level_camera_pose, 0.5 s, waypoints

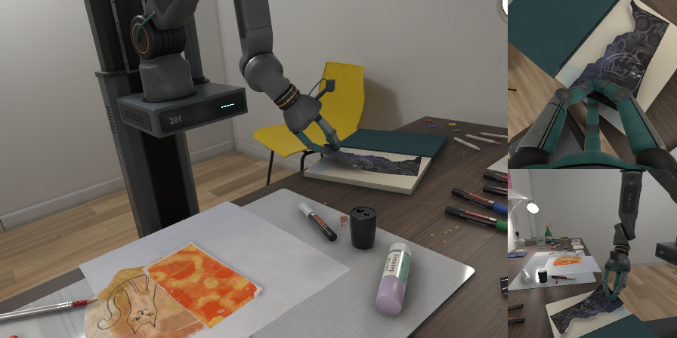R 156 321 872, 61 79 4, -34 31 -89, 0, tips 0 -5 149, 7 4 149, -8 6 150. Camera 1117, -4 38 92, 99 10 0
R539580468561579504466531411000t500500500i500500500m500500500

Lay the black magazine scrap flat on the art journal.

R539581468561579502463530412000t500507496i492496496m509494495
